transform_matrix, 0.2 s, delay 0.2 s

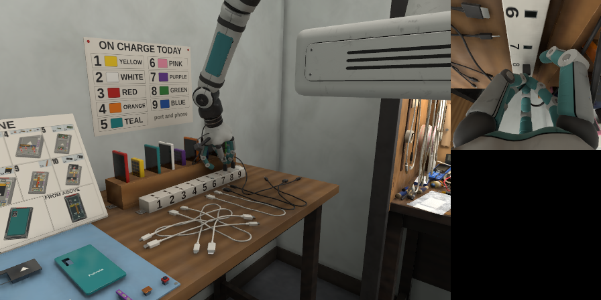R 658 -202 73, 3 -37 -93, 62 -72 31, 0, tips 0 -4 143, 48 -16 147, 3 7 143, -7 10 146, -9 -1 147. Base. Camera -31 560 354, 65 -72 -23, -74 -67 -1
matrix: 0.780 0.625 0.035 0.658 0.591 -0.717 -0.371 -0.202 -0.207 0.310 -0.928 0.073; gripper: 0.000; thumb: 0.000 -0.004 0.143; index: 0.048 -0.016 0.147; middle: 0.003 0.007 0.143; ring: -0.007 0.010 0.146; little: -0.009 -0.001 0.147
base: 0.000 0.000 0.000

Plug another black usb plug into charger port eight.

matrix: 0.779 0.627 0.030 0.656 0.592 -0.718 -0.367 -0.202 -0.209 0.304 -0.930 0.071; thumb: 0.000 0.008 0.134; index: 0.048 -0.015 0.147; middle: -0.003 -0.004 0.135; ring: 0.001 -0.001 0.139; little: 0.004 0.001 0.140
